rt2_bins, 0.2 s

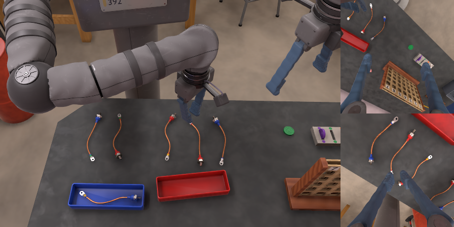R 347 116 92, 0 0 -100, 60 -80 0, 16. L 417 329 284, 0 0 -100, -32 95 0, 124. Camera 796 -29 756, -57 11 -82, 18 98 1

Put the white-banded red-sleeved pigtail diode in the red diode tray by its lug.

0 113 130 117 128 128 119 222 128 128 128 128 128 128 0
